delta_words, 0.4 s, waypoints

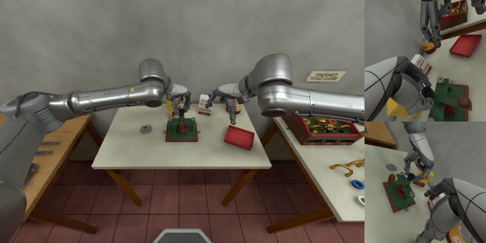R 147 375 406, 0 100 0, -58 0 82, 104, tips 9 -10 133, 26 112 135, 7 113 135, -11 43 71. L -3 422 474, 0 100 1, -75 0 -66, 22, tips 15 -31 134, 26 -69 135, 7 -70 136, -11 -44 68. Base. Head 0 46. Camera 1341, 0 72 69, 100 0 0

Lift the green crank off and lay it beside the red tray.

R tipaway 0t500500500m500500500r500500500 L right 1 down 1 ccw 30 close 15t501484495i499507498m499509497r500500495 B500500500
